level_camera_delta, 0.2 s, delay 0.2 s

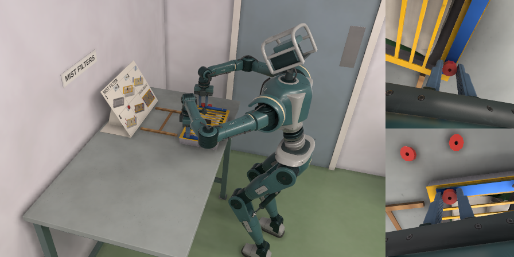R 86 1104 1854, 0 100 1, 98 0 -18, 26. L -3 1104 1542, 1 100 -1, -10 -1 -100, 26. Base. Camera 1171, 1 57 82, 100 -2 0

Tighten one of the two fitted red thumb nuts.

R500499500500566501490 L499499499500602499491 B500500500
